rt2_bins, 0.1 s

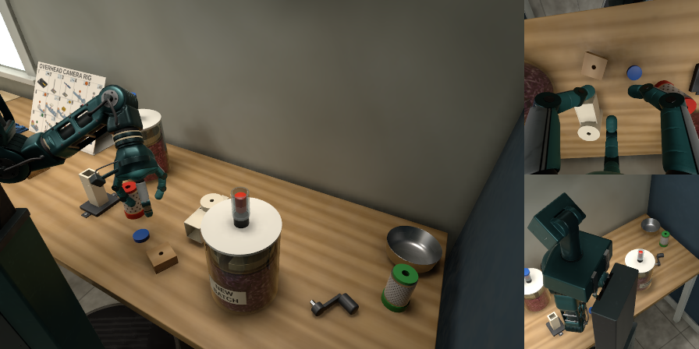R 78 -274 158, -1 -1 -100, 92 38 -2, 56, tips 0 -37 152, 31 18 152, -31 18 152. Base. Camera -533 -532 671, 81 -3 -58, -4 -100 0

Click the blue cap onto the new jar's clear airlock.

0 135 138 114 128 128 125 158 128 128 128 128 128 128 128 128 128 128 128 128
